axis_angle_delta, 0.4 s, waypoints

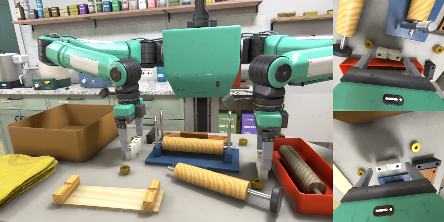R 516 -199 53, -1 0 -100, -99 11 1, 98. L 587 169 53, -1 0 -100, -100 10 1, 94. Base. Camera 1138 32 334, -94 -18 -29, -17 98 -5

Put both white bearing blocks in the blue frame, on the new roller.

right position: 0.0 0.0 -1.7; rotation: -0.13 -0.99 0.03 0.5; gripper: 8.3
left position: 0.0 0.0 -1.7; rotation: 0.08 -0.94 -0.32 0.1; gripper: 8.3
base: 0.0 0.0 0.0
